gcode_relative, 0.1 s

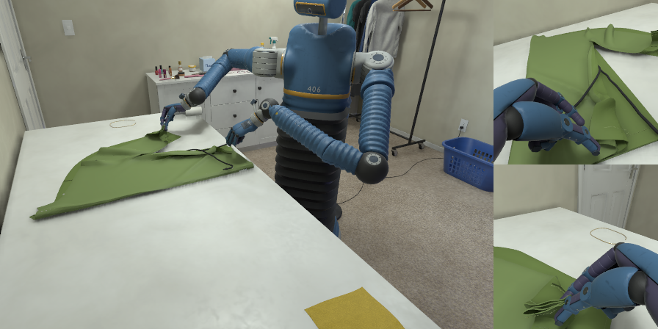R 214 -736 67, 65 -22 -73, -26 -96 5, 5, tips 9 19 145, 17 36 140, 6 41 71, -9 35 58. L 297 -313 72, -30 -40 -86, -80 60 0, 13, tips 17 -22 144, 15 -64 142, 6 -34 80, -9 -31 70. Camera 1633 191 682, -85 -28 -45, -32 95 1

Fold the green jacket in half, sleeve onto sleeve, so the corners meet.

T1 G91 G1 X-10.6 Y-0.8 Z-9.6 A0.3 B-1.5 C-0.9 S0.0
T2 G91 G1 X0.0 Y0.0 Z0.0 A0.0 B0.0 C0.0 S12.2
